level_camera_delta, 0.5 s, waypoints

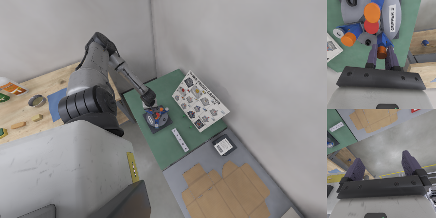R 288 222 -389, 0 100 0, 34 0 -94, 94. L -91 744 335, 0 100 0, -98 0 -18, 23. Base. Head 70 66. Camera 918, 0 91 41, 100 0 0

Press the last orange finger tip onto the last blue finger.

R500500500 L501516500500500500487 B500500500
